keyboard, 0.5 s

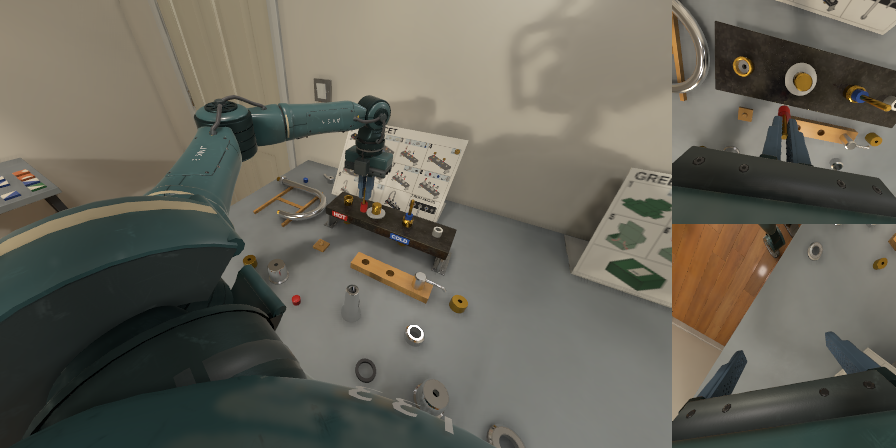R 494 139 -47, 0 100 1, -31 -1 95, 110. L 81 349 544, 0 100 -1, 85 0 -53, 8. Base. Head 47 40. Camera 532, 0 64 76, 100 0 0

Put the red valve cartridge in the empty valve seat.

L> a35 r7 w76 x3
